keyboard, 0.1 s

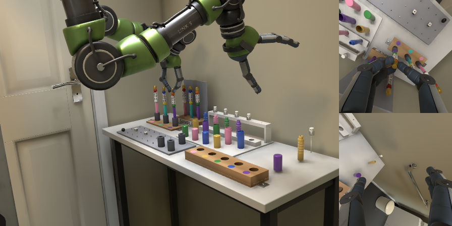R 267 116 927, 77 58 26, 61 -79 -5, 126, tips 0 -75 146, 12 74 147, -12 74 147. L -5 246 1438, 0 100 0, -89 0 46, 4, tips 0 12 145, 12 -11 147, -12 -6 146. Base. Camera 416, -2 24 97, 100 7 0

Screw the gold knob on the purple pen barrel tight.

L> e11 x4 thumb 0 -1 -1 index 0 1 -1 middle 0 1 0
